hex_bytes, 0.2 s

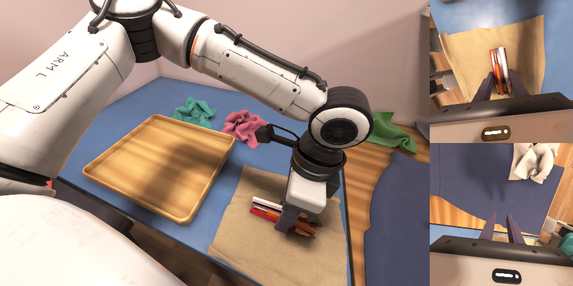R 409 287 140, 0 100 0, -42 0 -91, 30. L 152 382 185, 0 100 0, 42 0 91, 44. Base. Head 32 42. Camera 397, 0 67 74, 100 0 0

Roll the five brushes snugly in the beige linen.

800800800800800800C44803806803800800800ADA800800800800800
